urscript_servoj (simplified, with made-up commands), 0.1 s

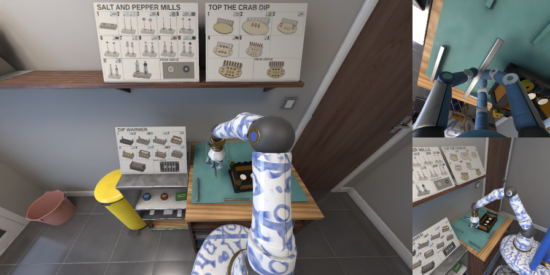R joints 4 31 19 102 -13 48 110, 519 86 112, 1 0 -100, 2 -100 0, 4, tips 0 -15 146, 7 5 144, -3 5 145. Torso joints 581. Base. Camera 25 150 754, 76 -1 -65, -2 -100 0
servoj([0.0664, 0.5457, 0.3270, 1.7838, -0.2282, 0.8372, 1.9238])
rq_move(248)
set_thumb([0.000, -0.015, 0.146])
set_index([0.007, 0.005, 0.144])
set_middle([-0.003, 0.005, 0.145])
set_torso([0.581])
set_base([0.000, 0.000, 0.0000])

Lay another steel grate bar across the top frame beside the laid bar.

servoj([0.1994, 0.4970, 0.3645, 1.8041, -0.2218, 0.8778, 1.8051])
rq_move(235)
set_thumb([0.000, 0.004, 0.134])
set_index([-0.013, -0.007, 0.128])
set_middle([0.018, -0.010, 0.126])
set_base([0.000, 0.000, -0.0001])
